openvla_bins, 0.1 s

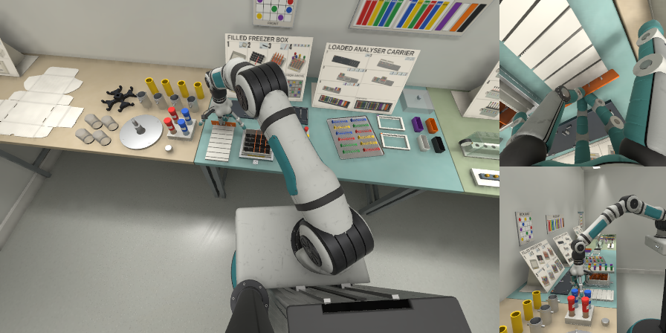R -130 -224 1020, 0 45 89, 11 -89 45, 2, tips 0 -7 146, 107 -35 134, 6 7 148, -7 8 148, -107 -35 134. Base. Camera 855, 0 -45 -89

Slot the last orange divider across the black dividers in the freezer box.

132 126 117 129 115 106 0 128 128 128 127 128 129 128 128 128 128 128 128 130 128 130 128 128 128
